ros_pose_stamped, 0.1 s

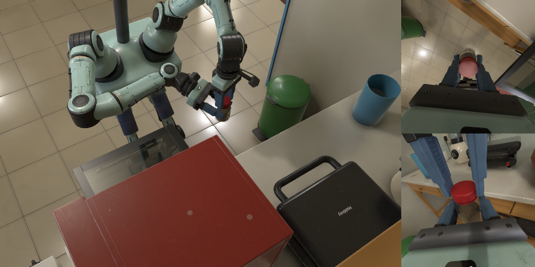R 430 111 76, 84 48 -24, 49 -87 0, 50. L 426 109 123, 0 0 -100, 32 -95 0, 43. Camera 1064 -420 1072, -48 33 -81, 53 85 3
right_pose: {position: {x: 0.4295, y: 0.1109, z: 0.0763}, orientation: {x: -0.762, y: -0.201, z: -0.595, w: 0.159}}
right_gripper: {position: 0.0498}
left_pose: {position: {x: 0.4255, y: 0.1087, z: 0.1230}, orientation: {x: -0.987, y: -0.164, z: -0.001, w: 0.000}}
left_gripper: {position: 0.0427}

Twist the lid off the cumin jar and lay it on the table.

right_pose: {position: {x: 0.4293, y: 0.1109, z: 0.0767}, orientation: {x: -0.762, y: -0.201, z: -0.595, w: 0.158}}
right_gripper: {position: 0.0397}
left_pose: {position: {x: 0.4256, y: 0.1085, z: 0.1229}, orientation: {x: -0.974, y: -0.228, z: -0.001, w: 0.000}}
left_gripper: {position: 0.0327}
